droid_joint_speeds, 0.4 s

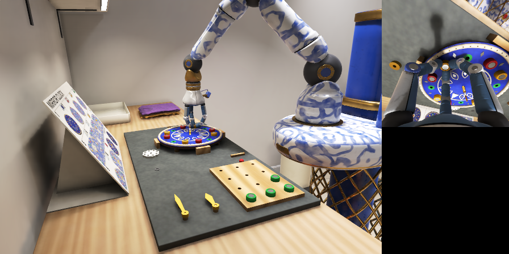R joints 34 34 -8 106 7 39 -133, 407 -296 875, 1 -1 -100, 6 100 -1, 13, tips 0 -15 145, 12 9 145, -12 8 145. Torso joints 532. Base. Camera 741 656 1176, -30 -91 -29, -94 33 -4

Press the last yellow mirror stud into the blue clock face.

[0.00, -0.08, -0.01, 0.00, -0.02, 0.07, 0.01, 0.91, 0.000, -0.094, 0.071, 0.107, 0.064, 0.116, -0.103, 0.064, 0.116, 0.000, 0.000, 0.000, 0.000]
